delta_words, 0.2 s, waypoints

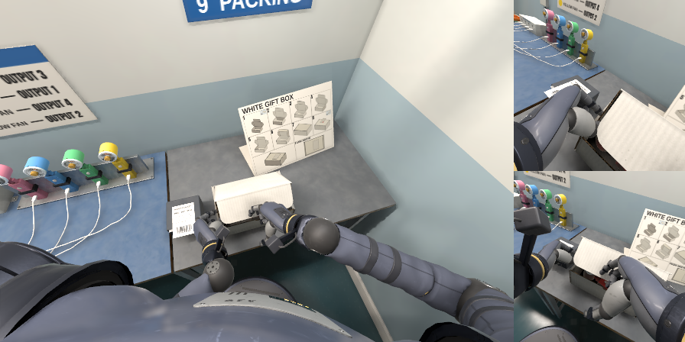R -1 585 194, -43 90 -10, -38 -8 92, 52, tips 15 0 124, 15 91 126, 7 43 74, -10 40 66, -22 40 59. L -129 631 256, 29 57 77, 93 1 -36, 1, tips 14 -34 125, 16 -56 127, 6 -45 63, -10 -43 56, -22 -41 51. Base. Head 9 56. Camera 1550, 0 83 56, 100 0 0

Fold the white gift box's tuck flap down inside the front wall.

R right 1 down 2 away 1 tipaway 0 open 1t500499500i500505499m500500499r500501499l500500500 L right 1 near 2 tipaway 0 open 1t500502500i500498500m500500500r500500500l501501500 B500500500 E499500
